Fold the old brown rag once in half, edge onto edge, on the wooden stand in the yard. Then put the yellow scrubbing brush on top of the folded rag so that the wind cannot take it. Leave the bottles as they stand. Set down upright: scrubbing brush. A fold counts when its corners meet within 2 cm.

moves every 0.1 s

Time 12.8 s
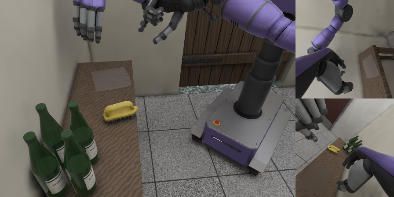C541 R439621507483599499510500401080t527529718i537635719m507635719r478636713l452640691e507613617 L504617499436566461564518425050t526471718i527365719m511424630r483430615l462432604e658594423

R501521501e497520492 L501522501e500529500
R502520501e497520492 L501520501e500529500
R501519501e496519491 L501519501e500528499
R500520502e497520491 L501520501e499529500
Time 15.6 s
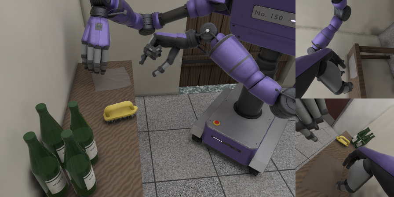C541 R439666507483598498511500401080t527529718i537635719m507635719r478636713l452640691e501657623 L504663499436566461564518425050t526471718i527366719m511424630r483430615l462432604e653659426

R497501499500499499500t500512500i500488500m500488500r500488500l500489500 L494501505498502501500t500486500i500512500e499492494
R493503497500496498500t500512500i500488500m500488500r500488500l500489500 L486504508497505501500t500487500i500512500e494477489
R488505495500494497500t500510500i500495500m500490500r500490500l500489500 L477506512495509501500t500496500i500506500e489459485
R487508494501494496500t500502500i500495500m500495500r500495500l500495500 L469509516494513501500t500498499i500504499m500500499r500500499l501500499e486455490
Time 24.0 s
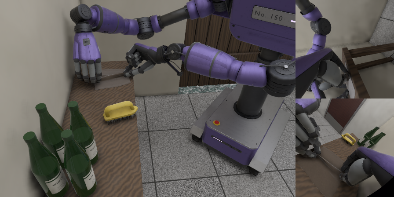C541 R430684502495600498530499405015t527562717i536603719m507604719r478605713l451608691e498657608 L472685516420556478528503404000t527430715i529404717m512422609r483425598l461427589e638632435

R501497501500501500500t499490502i500510502m500507501r500507500l500507500
R501497502t500494501i500506501
R500497503500502499500t500494500i500505500m500505500r500506500l500505500
R499497504t500496500i500501500m500502500r500503500
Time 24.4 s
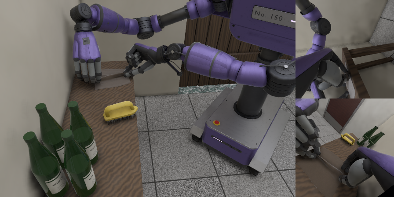C541 R430683503496600498529499404029t526555718i536611720m507610719r478611713l451614691e498656608 L472685516420556478528503404000t527430715i529404717m512422609r483425598l461427589e638632435

R500497506501502498500t500494500i500504500m500505500r500505500l500506500
R501498507501503498500t500496500l501504500
R501499506500503498500t500494500i500506500m500506500r500505500l501505500
R501500505r500504500l500503500
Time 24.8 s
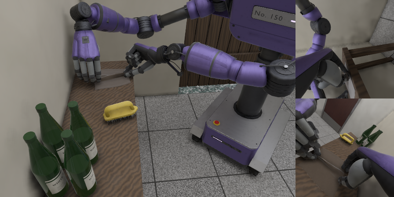C541 R430682505499600498525499403042t526548718i536616720m507616719r478617713l452620691e498656609 L472685516420556478528503404000t527430715i529404717m512422609r483425598l461427589e638632435

R501500504500501499500
Li501507498
hold
hold
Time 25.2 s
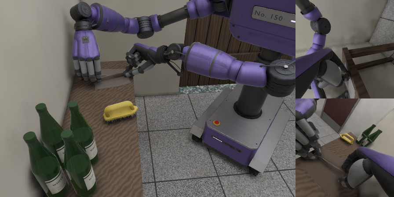C541 R430682506500600499524499403045t526546718i536618720m507618719r478619713l452622691e498656610 L472685516420556478528503404000t527430715i529404717m512422609r483425598l461427589e638632435

R503500502501502499500
R506501502501503498500
R505502502
R502503501
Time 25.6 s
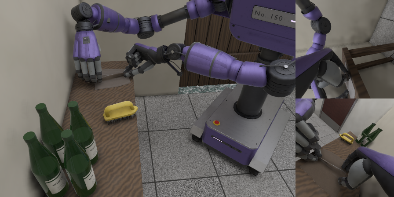C541 R431683506501600500522499402045t526546718i536618720m507618719r478619713l452622691e498657611 L472685516420556478528503404000t527430715i529404717m512422609r483425598l461427589e638632435

R500503501 Li501507498
R501503501t500502500i500498500r500497500l500498500
R501502501t501506499i500496499m500499500r500493500l500494500
Rt501510498i500494498m500498499 Lt501493498
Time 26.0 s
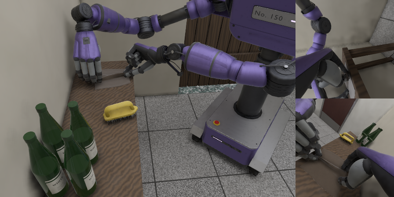C541 R431684506501600500522500402040t526549717i536615719m507617719r478614713l451618691e498657611 L472685516420556478528503404000t527431715i529405717m512422609r483425598l461427589e638632435

R501503501t501514497i500493498m500496499l500496500
R501503501499500500500t501513497i500493499
Rl500499500 Lt501492498i501508497
Rt500505499i500496500m500498500r500498500l500498500
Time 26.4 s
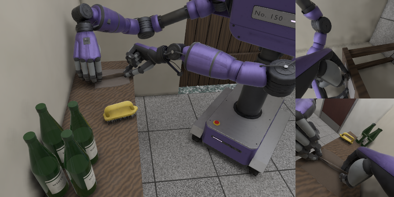C541 R432684506501600499522499402020t528564714i536607718m507613718r478612713l451615691e499658612 L472685516420556478528503404000t527430715i529404717m512422609r483425598l461427589e638632435

R500501501499500499500t500503500m500497500r500497500l500497500
Rt500500501i500499500m500498500
Rt499491503i500502501m500500501r500497500l501496500
Rt499494503i500500501m500494501r500495500l501494500
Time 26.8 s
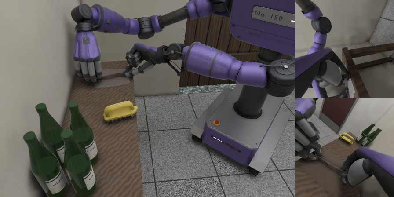C541 R431684506502600498522497402020t527563715i536607718m507611718r478608713l452611691e499658612 L472685516420556478528503404000t527430715i529404717m512422609r483425598l461427589e638632435

Rm500492501
R500502501499501500500i500497501m500490501r500495500l500495500
Rt499500501i500497500m500496500r500496500
R501503502499500500500t499501501i500496500m500495500r500495500l500495500
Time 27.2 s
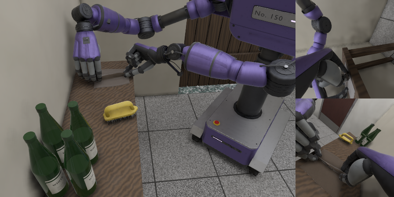C541 R431684506502600497521497402015t527562717i536605719m507602719r478603713l452605691e499658612 L472685516420556478528503404000t527430715i529404717m512422609r483425598l461427589e638632435

Ri500495500m500496500r500496500
R500503501499500500500t500502501m500495500r500495500l500494500
R500504500t500503500i500495500m500495500r500495500l500494500
Rt500504500i500495500m500495500r500495500l500494500
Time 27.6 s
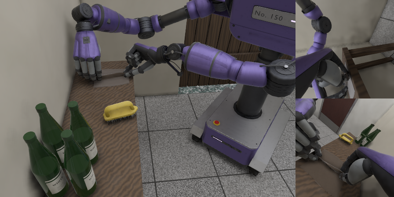C541 R431683507502600497521497402006t527565718i536599719m507596719r478596713l452598691e499658612 L472685516420556478528503404000t527430715i529404717m512422609r483425598l461427589e638632435

Rt499504500i500495500m500495500r500495500l500494500
Rt500504500i500495500m500495500r500495500l500495500
Rt500504500i500494500m500495500r500495500
Rt500505500i500494500m500495500r500496500
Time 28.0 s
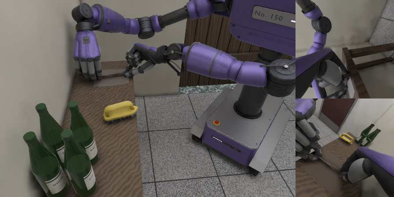C541 R431683507502600497521497402000t527568718i537593720m507589720r478590713l452592691e499658612 L472685516420556478528503404000t527430715i529404717m512422609r483425598l461427589e638632435

Ri500494500
Rt500503499i500496499m500499499
Rt500511497i500492497m500497498
Rt501517495i499489496m500495498
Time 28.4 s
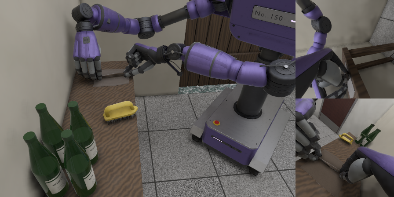C541 R431683507502600497521497402000t527569718i537592721m507588719r478588713l452592691e499658612 L472685516420556478528503404000t527430715i529404717m512422609r483425598l461427589e638632435

Rt501519494i499488496m500495498
hold
hold
R501502500502500500500
R501501500505501501500
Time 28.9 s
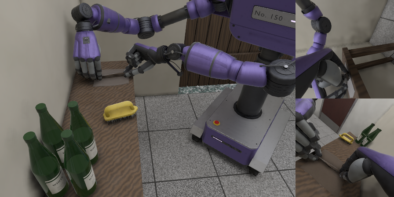C541 R431683507502600498521498402000t527570718i537592721m507587719r478588713l452592691e499658612 L472685516420556478528503404000t527430715i529404717m512422609r483425598l461427589e638632435

R501501501506502501500t501513496i499492497m500500499r500503500l500502500
R501500504505502502500t500506498i499498498m500503499r500505500l500504500
R500501505503502501500t500494500i500512501m500513500r500511499l500512500
R499501505501502501500t500499499i499502498m500506500r500505500l500505500
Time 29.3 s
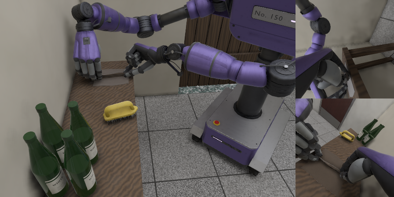C541 R431683508500600506518506402001t527569718i537596720m507595719r478596712l452600691e498656611 L472685516420556478528503404000t527430715i529404717m512422609r483425598l461427589e638632435

R499501505500502500500t500489500i500509498m500513500r500510500l500510500
R499501506499502500500i500509498m500507500r500508500l500507500
R500500504498502500500i500511499r500507500
R500500503497501500500t500498500i500507500m500503501
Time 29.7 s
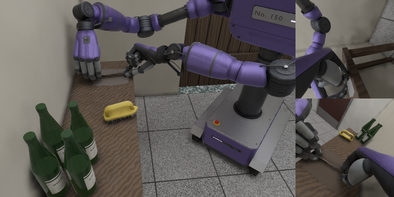C541 R431683509500600504515504401019t526560717i537607718m507603719r478604712l452608691e498656613 L472685516420556478528503404000t527430715i529404717m512422609r483425598l461427589e638632435

R501500502i500500501
Ri500496501m500501500
Ri500496501
Rm500499500
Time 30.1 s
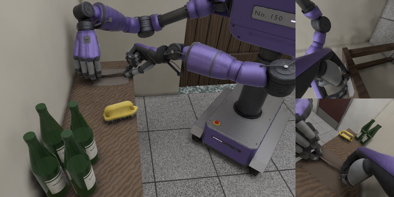C541 R431683510500600503516503401018t526560717i537604719m507604719r478604713l452608691e499657614 L472685516420556478528503404000t527430715i529404717m512422609r483425598l461427589e638632435

hold
Ri500499500
R501501500499500500500
R501502500
hold
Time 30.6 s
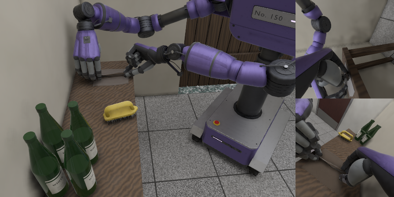C541 R431684509501600502516502401016t526560717i537602719m507603719r478604713l452608691e499657615 L472685516420556478528503404000t527430715i529404717m512422609r483425598l461427589e638632435

Rm500501500
hold
Ri500501500
R500501502501501500500i500502501
R500502505
R500502506500502500500
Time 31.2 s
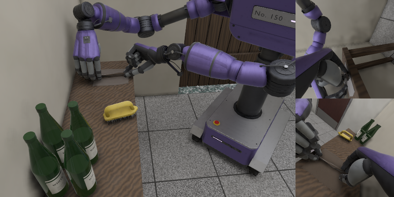C541 R431683510501600502515502401017t526560717i537604720m507604719r478604713l452608691e499657615 L472685516420556478528503404000t527430715i529404717m512422609r483425598l461427589e638632435

R500503505498501500500
R500504505497500499500i500498499r500494500l500494500
R500505505t500506499i500495499m500499500
R500505505t500504500i500494499m500496500
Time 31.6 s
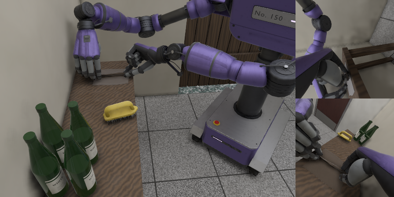C541 R431684511501600499514499401014t527562717i537602719m507604719r478600713l451603692e500659617 L472685516420556478528503404000t527430715i529404717m512422609r483425598l461427589e638632435

R500504504500500500500i500496500r500499500
R500504504t500502501i500496501m500496501r500496500l500494500
R500505505t500502501i500497501m500496501
R501505505t499502501i500495500m500495500r500495500l500494500
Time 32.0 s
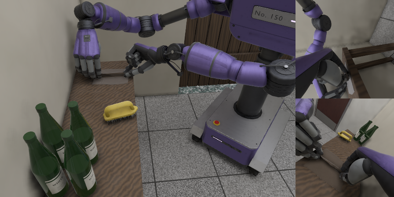C541 R430684512501600499514498401004t527567717i537596720m507598720r478596713l451598692e500658618 L472685516420556478528503404000t527430715i529404717m512422609r483425598l461427589e638632435

R501505505t499503501i500493500m500494500r500495500l501494499
Rt500503501m500495500r500495500
R500505502t500504500i500498499m500495500r500495500
Rt500500499m500494500l500499500
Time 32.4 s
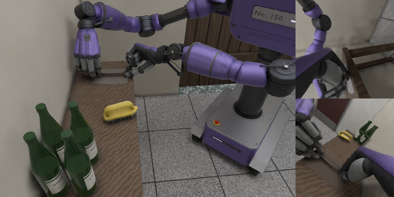C541 R430683513501600498514498401000t526570718i537594721m507592720r478590713l452592691e500658619 L472685516420556478528503404000t527430715i529404717m512422609r483425598l461427589e638632435

Rt500507498i499491498m500498499
Rt501512496i499487497m500498498
Rt501518495i499486496m500498498
Rt502518494i499487495
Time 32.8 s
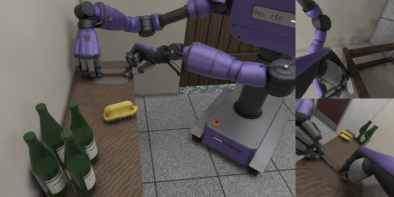C541 R430683513501600499514498401000t526570718i537592721m507590719r478588713l452592691e500658619 L472685516420556478528503404000t527430715i529404717m512422609r483425598l461427589e638632435

hold
hold
R500503502 L502500501
R500500502 L502497501
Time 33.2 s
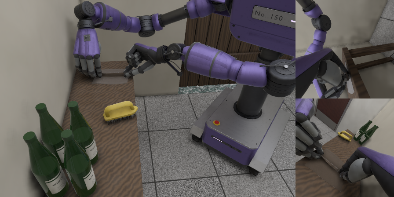C541 R430683513501600499514499401000t526570718i537591721m507589719r478588713l452592691e500658619 L472685516420556478528503404000t527430715i529404717m512422609r483425598l461427589e638632435

R500497502 L502494501
R501493501i499488496 L502491501t500497499i500504499r499499499
R501486501 L502486501t500501501i500500501
R501479500 L502481501
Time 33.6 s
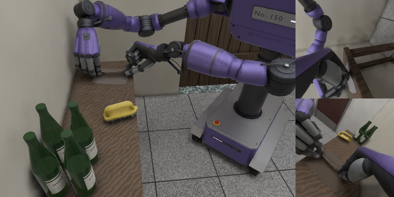C541 R430682513502600499514499401000t526569718i537591720m507589718r478588713l452592691e499657618 L472683516420556478528502404000t527430715i529404717m512422609r482425598l461427589e637630434

R501474499500501500500 L502476500500503500500t500499500i500502500
R501472497 L502474498500506500500
R500472496500501500500 L501473494500507499500t500497499i500504499
R499473493500501500500 L501473492500507499500t501496499i501505499
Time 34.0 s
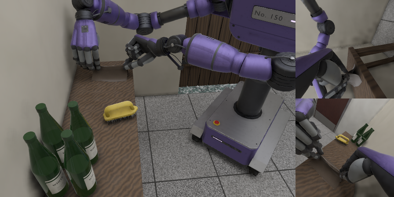C541 R430670512502600499513499401000t526569718i538591720m507589718r478588713l452592691e497652615 L472671515419556483522502402000t527431716i529404718m512422609r482425598l461427589e637620431

R499474489500502501500 L500473489500507499500t501494499i501506498
R499477486 L499476486501507500500t500492498i501508497e502505497
R499482485500501501500 L498481486501506500500t500490497i501509497
R499488487 L499487487501504500500t501489496i502511496e500509500
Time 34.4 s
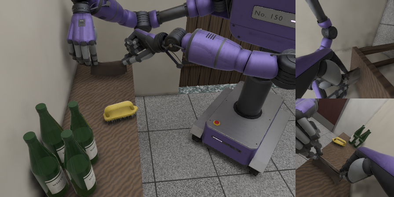C541 R429661507501600500511500401000t526569718i538591720m507589718r478588713l452592691e494647608 L471662511418556491512502401000t527430716i529404718m512421609r482425598l461427589e638617428

R500494491 L499493490500502500500e500505501
R500496494 L499496493500501500500e499503502
Lt500494498i501507498
Lt500498500i500503500
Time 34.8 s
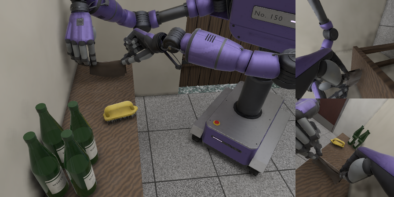C541 R429658503501600500511500401000t526569718i538591720m507589718r478588713l452592691e493646605 L471660508418556495508503400000t527430716i529404718m512421609r482425598l461427589e639616427

hold
Li500503499
L502498500t500495499i500504499
hold
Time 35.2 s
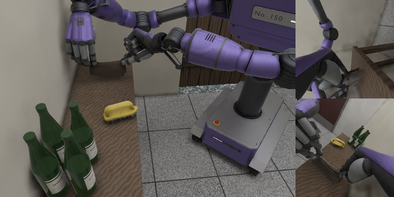C541 R429658503501600500511499401000t526569718i538591720m507589718r478588713l452592691e493646605 L471660508418556495508503400000t527431717i529405719m512421609r482425598l461427589e639615427

L501498500
R501498501 L501498500i501505499
L502498500i501505498
L502498500
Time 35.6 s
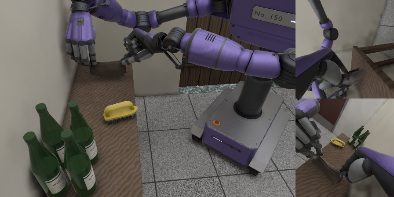C541 R429658503501600499511499401000t526569718i538591720m507589718r478588713l452592691e493646605 L471659507418556495508503400000t527431717i529405719m512421609r482425598l461427589e639615427

Lt500494498
hold
hold
Lt500495499
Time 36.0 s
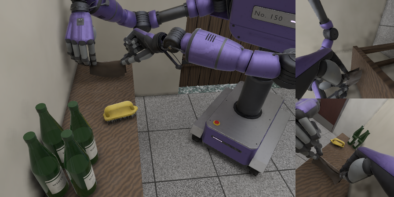C541 R429658503501600500511499401000t526569718i538591720m507589718r478588713l452592691e493646605 L471659507418556495508503400000t527431717i529405719m512421609r482425598l461427589e639615427

hold
hold
hold
R502500497 L501500498499500500500
R502502492500501500500 L501502493
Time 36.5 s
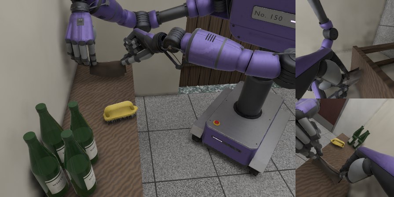C541 R429658502501600499511499401000t526569718i538591720m507589718r478588713l452592691e493646605 L471660506418556494508502400000t527430717i529404719m512421609r482425598l461427589e639615427

R503506484 L502506485499500501500
R503509478 L504509478t500493498i501507498
R504512474 L504511475t500492497i501509497
R504513474 L504512474t500493498i501507498e507515492
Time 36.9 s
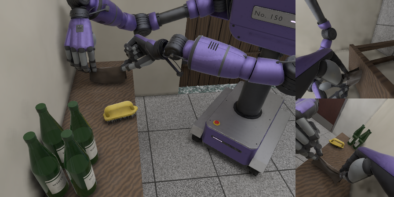C541 R430662494502600500510500401000t526569718i538591720m507589718r478588713l452592691e493647599 L472663498417555494508502400000t527430717i529404719m512421609r482425598l461427589e642620423

R504513475 L504514474t500492497i501509497e506509493
R504514475 L503514474t501490497i502510497e505513495
R504515475 L503516475t501492497i502509497
R503518476 L503517476t500493498i501507498
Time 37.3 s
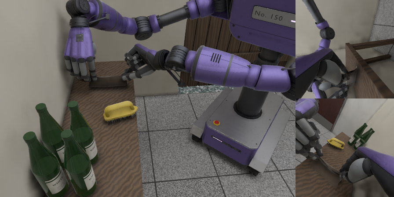C541 R431669483502600501510500401000t526569718i538591720m507589718r478588713l452592691e494649591 L473670487417555495508502400000t527430717i529405719m512421609r482425598l461427589e645622418

R503517477 L503516476t500492497i501508497
R504515476 L504515477t500495499i500505499
R504516477 L504516478t500494498i501506498
R504517477 L503516477t500492498i501508498e503513500
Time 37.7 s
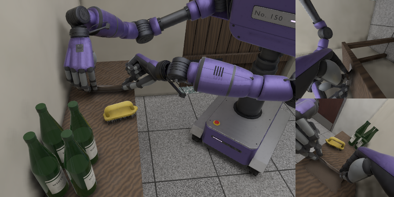C541 R432677472502600501510500401000t526569718i538591720m507589718r478588713l452592691e496651584 L474679476417556495508502400000t527431717i529405719m512421609r482425598l461427589e649630415

R503514481 L503512479t501490497i502509497e501505500
R503509484 L503507484t500492498i501507498e500506502
R502504490 L503505491t500490497i501509497
R502503494 L502504494t500492497i501508497
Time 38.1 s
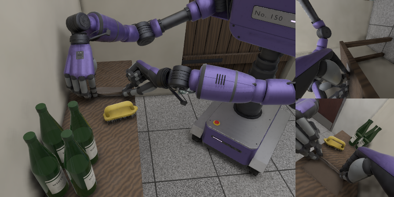C541 R433681465501600501510500401000t526569718i538591720m507589718r478588713l452592691e497653580 L475682469417555495508502400000t527431717i528405719m512421609r482425598l461427589e651631412

R501501498 L501501497t500494498i501506498
Lt500493498
L501498501t500494498
hold
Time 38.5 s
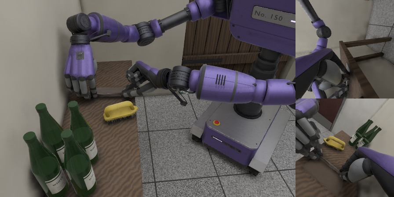C541 R433681465501600500510500400000t526569718i538591720m507589718r478588713l452592691e497653580 L475683469417556494508502400000t527431717i529405719m512421609r482425598l461427589e651631412

hold
hold
hold
R501499498499500500500t501517494i498490496m501499499r500501500l500501500
R501500496t501510497i499497499m500502500r500503500l500503500
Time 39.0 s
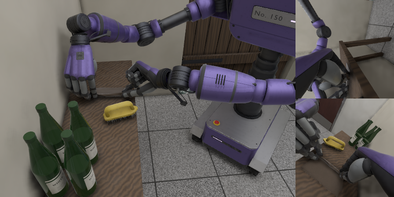C541 R433681465501600499510499400000t526569718i537591720m507589718r478588713l452592691e497654580 L475683469417556494508502400000t527431717i529405719m512421609r482425598l461427589e651630412

R501500494499499500500t500497499i499500497m500510501r500512500l499510500
R501499493t500500499i500503498m500506501r500507500l500507500
R502499493t501490500i500514499m500512501r500512500l500511500
R502499493t501496500i500511499m500502500r500502500l501504500
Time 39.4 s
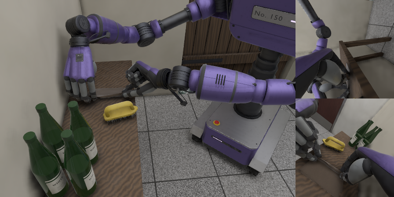C541 R433682461502600499511498401009t526564717i537599719m507600719r478600713l452603691e498653577 L475683469417556494508502400000t527431717i529405719m512421609r482425598l461427589e651630412

R501500492t501489500i500514500m500510500r500510500l500510500
R501500491t500497500i500503500m500503500r500504500l500504500
R501500491t500492500i500506501m500509500r500509500l500509500
R501499492t500496500i500502501m500504500r500504500l500505500
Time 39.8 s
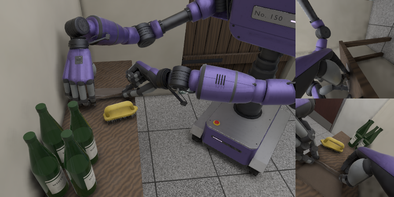C541 R433683457502600499511499401022t527558717i537607719m507605719r478607713l452610691e498652574 L475683469417556494508502400000t527431717i529405719m512421609r482425598l461427589e651630412

R501499492t500493500i500506500m500507500r500507500l500507500
R502499492t500497500i500503500m500503500r500503500l500503500
R502499492t500495500i500506500m500506500r500506500l500505500
R502498493t500496500
